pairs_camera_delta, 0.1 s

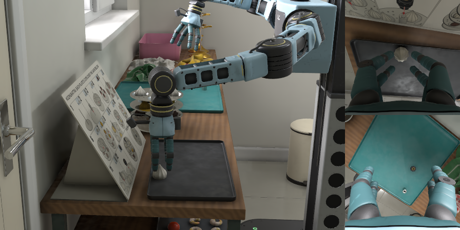R 49 -299 2101, -30 95 10, -53 -26 81, 112, tips 18 -66 131, 19 66 131, -19 66 131, -19 -66 131. L -29 125 1322, -1 95 30, -8 -30 95, 34, tips 18 25 131, 19 -25 131, -19 -25 131, -19 25 131. Base. Camera 564, 1 -95 -30

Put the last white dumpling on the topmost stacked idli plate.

R: position x=+0 y=+0 z=+0 grip=-1 index index_x=+0 index_y=+0 index_z=+1 middle middle_x=+0 middle_y=-1 middle_z=+0 ring ring_x=+0 ring_y=+0 ring_z=+0 | L: position x=-1 y=+20 z=+7 rotation rx=+0.0 ry=+0.0 rz=+0.1 grip=-1 index index_x=+0 index_y=+0 index_z=+0 middle middle_x=+0 middle_y=+0 middle_z=+0 ring ring_x=+0 ring_y=+0 ring_z=+0 | base forward=+0 left=+0 turn_left=+0.0
